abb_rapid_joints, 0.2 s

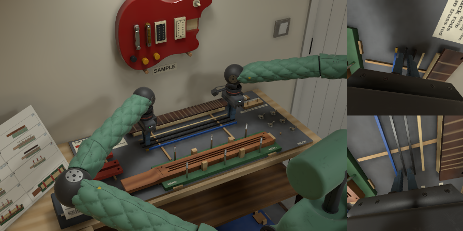R joints 121 36 -122 95 -66 76 -40, 826 -188 53, 0 0 -100, 100 -1 0, 13. L joints 104 44 -97 96 100 -91 141, 827 222 54, 0 0 -100, 100 0 0, 13. Torso joints 485. Base. Camera -478 721 1150, 74 -35 -57, -44 -90 -1
T_ROB_R: MoveAbsJ [121.1,36.3,-122.2,95.4,-66.1,76.0,-40.5], vmax, fine, tool0;
T_ROB_R: g_MoveTo 12.7;
T_ROB_L: MoveAbsJ [103.8,43.7,-97.0,95.5,99.9,-91.2,141.1], vmax, fine, tool0;
T_ROB_L: g_MoveTo 12.9;
Set_torso [485.2];
Set_base [0.0,0.0,0.0];

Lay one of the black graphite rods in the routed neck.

T_ROB_R: MoveAbsJ [120.4,36.3,-122.3,95.8,-66.7,75.2,-40.1], vmax, fine, tool0;
T_ROB_L: MoveAbsJ [103.1,43.8,-97.1,95.9,99.3,-90.6,141.3], vmax, fine, tool0;
Set_base [-0.1,0.0,0.0];
